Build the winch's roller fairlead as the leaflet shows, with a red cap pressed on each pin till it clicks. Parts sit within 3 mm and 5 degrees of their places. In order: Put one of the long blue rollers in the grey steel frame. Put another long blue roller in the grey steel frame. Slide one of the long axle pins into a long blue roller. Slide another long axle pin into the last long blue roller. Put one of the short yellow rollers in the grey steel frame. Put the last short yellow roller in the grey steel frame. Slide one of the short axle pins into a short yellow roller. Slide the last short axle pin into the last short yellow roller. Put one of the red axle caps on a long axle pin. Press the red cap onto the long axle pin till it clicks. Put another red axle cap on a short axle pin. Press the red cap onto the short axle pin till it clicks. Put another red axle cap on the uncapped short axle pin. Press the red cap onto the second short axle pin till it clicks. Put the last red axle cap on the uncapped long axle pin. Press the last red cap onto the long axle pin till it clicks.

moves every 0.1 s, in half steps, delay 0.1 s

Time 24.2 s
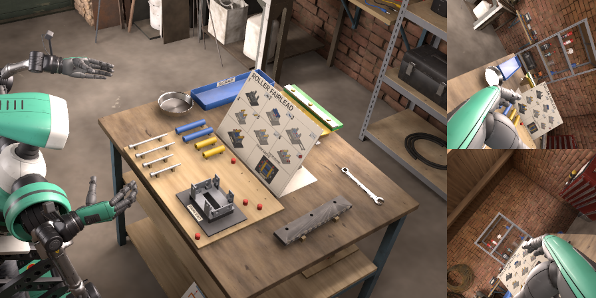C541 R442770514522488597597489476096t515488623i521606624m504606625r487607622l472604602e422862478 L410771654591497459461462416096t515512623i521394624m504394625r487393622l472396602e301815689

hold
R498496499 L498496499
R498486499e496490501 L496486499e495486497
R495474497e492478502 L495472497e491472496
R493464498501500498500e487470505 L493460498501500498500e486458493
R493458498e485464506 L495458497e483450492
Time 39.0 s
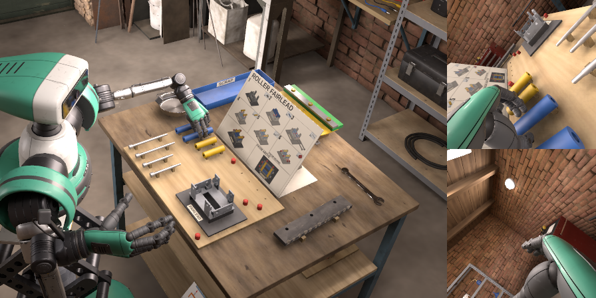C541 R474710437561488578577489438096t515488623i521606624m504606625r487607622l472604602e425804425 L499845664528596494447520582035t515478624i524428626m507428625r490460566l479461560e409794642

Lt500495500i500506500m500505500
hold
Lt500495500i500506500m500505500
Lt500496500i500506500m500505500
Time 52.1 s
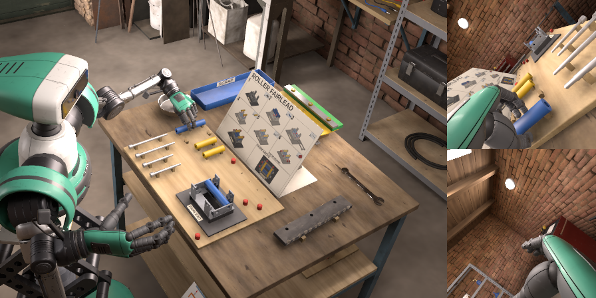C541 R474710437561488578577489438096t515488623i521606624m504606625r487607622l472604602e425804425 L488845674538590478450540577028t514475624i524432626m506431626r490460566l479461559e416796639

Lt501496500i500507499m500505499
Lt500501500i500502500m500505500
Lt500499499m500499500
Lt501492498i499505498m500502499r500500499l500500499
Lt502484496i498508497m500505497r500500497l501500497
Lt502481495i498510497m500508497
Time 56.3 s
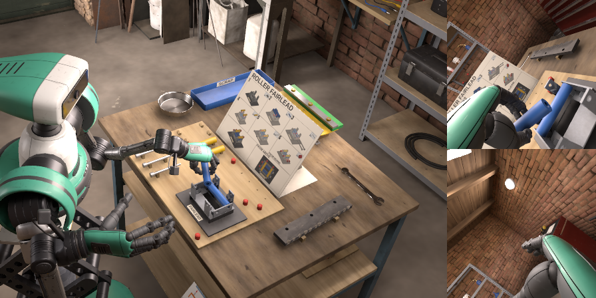C541 R474710437561488578577489438096t515488623i521606624m504606625r487607622l472604602e425804425 L507817580522594525405526484019t515471624i524437625m506436625r490458556l478458551e411823601

L509498454503466481500e527500470
L507502455505466480500e531496476
L508508457506466482500e527498468
L509518456504466483500
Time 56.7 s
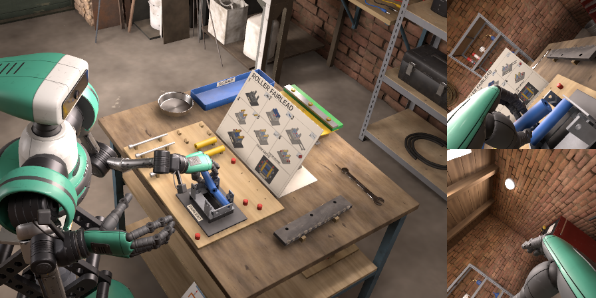C541 R474710437561488578577489438096t515488623i521606624m504606625r487607622l472604602e425804425 L509818571527590535417540461019t515471624i524437625m506436625r490458556l478458551e416823592

L507528463502474485500
L504536476502484491500
L500532492501494496500
L500518498
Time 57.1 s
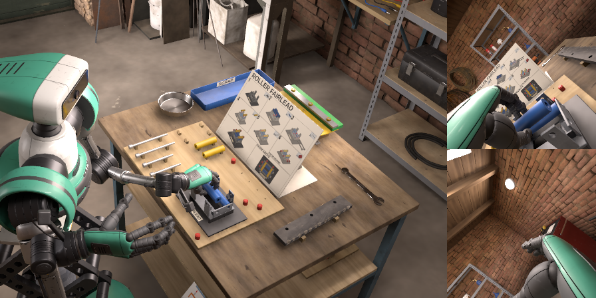C541 R474710437561488578577489438096t515488623i521606624m504606625r487607622l472604602e425804425 L510823565529587540426546451019t515471624i524437625m506436625r490458556l478458551e417824586

hold
hold
hold
L500510502498498499500
L501520504495496497500
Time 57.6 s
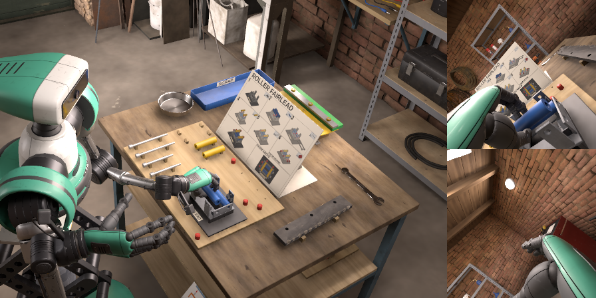C541 R474710437561488578577489438096t515488623i521606624m504606625r487607622l472604602e425804425 L510825565529587539427547451019t515471624i524437625m506436625r490458556l478458551e417824586

L499526504495496497500
L499522504
L499524502503500503500
L500526498507500504500
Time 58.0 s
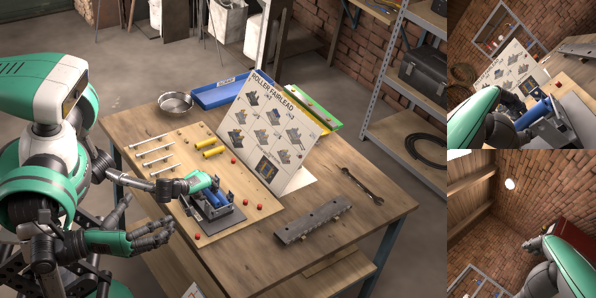C541 R474710437561488578577489438096t515488623i521606624m504606625r487607622l472604602e425804425 L510829566530588538428547448019t515471624i524437625m506436625r490458556l478458551e415824586

L499528496507500504500
L499524496507500504500
L497514497
hold
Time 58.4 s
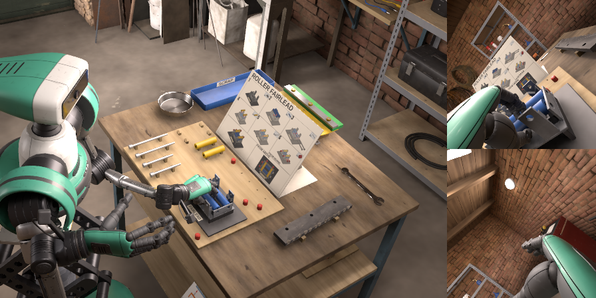C541 R474710437561488578577489438096t515488623i521606624m504606625r487607622l472604602e425804425 L510835566527586543427547451019t515471624i524437625m506436625r490458556l478458551e414824586

L500500500
hold
hold
Lt501491498i499505499m500504499
Lt501500500i500501500m500501500
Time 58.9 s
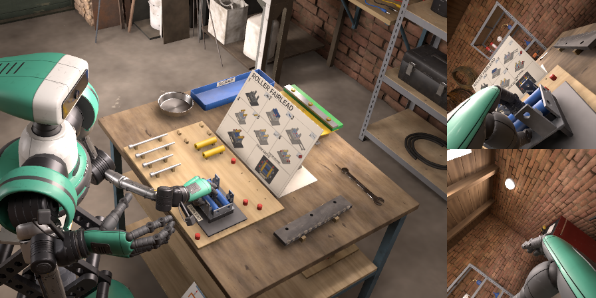C541 R474710437561488578577489438096t515488623i521606624m504606625r487607622l472604602e425804425 L510835565527586543427547451019t515471624i524437625m506436625r490458556l478458551e414824586

Lt500501500i500499500m500499500
Lt500501500i500498500m500498500
Lt500501500i500497500m500497500
Lt500502500i500497500m500497500
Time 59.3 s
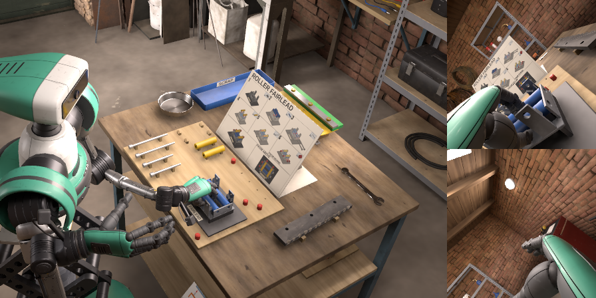C541 R474710437561488578577489438096t515488623i521606624m504606625r487607622l472604602e425804425 L510835565527586543427547451023t515474624i524436626m507435625r490458556l478458551e414824586

Lt500503500i500497500
hold
hold
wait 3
L495490497
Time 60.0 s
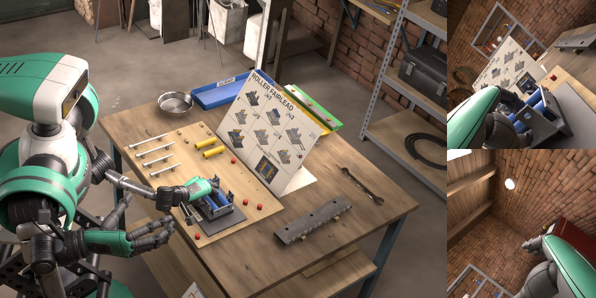C541 R474710437561488578577489438096t515488623i521606624m504606625r487607622l472604602e425804425 L510835565527586543427547451028t515476624i524432626m507432625r490458556l478458551e414824586

L490476492
L485458489i500498500r500501502l500501502
L483448490t500499500i500499500m500499500r500501504l500501503e511498493
L485438491l501502505e519496493
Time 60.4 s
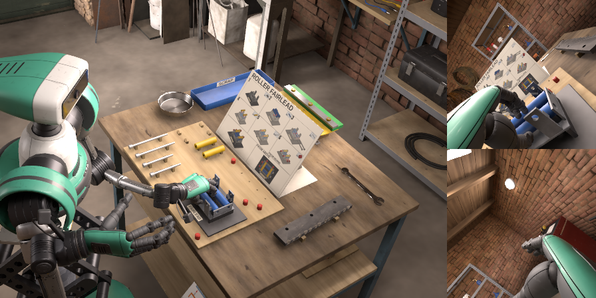C541 R474710437561488578577489438096t515488623i521606624m504606625r487607622l472604602e425804425 L508829564527586543427547451030t515476624i524431626m507432625r490459557l478458552e414824585

L490436494r500501506l500501503e522494490
L497446497l501502504
L500462500r500500504l501501504
L500478500r500500502l501501503
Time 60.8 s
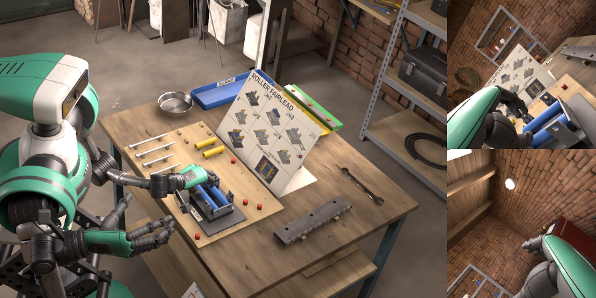C541 R474710437561488578577489438096t515488623i521606624m504606625r487607622l472604602e425804425 L506817563527586543427547451029t515475624i524431626m507431625r490460564l479461558e418823583

Lr500500502
Ll500500501
hold
hold
B498498498
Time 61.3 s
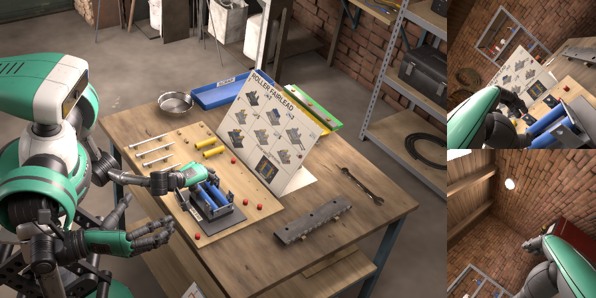C541 R474710437561488578577489438096t515488623i521606624m504606625r487607622l472604602e425804425 L506816563527586543427547451029t515475624i524431626m507431625r490460566l479461560e419823583

B492494493
B483487486
B475481479
B468476473
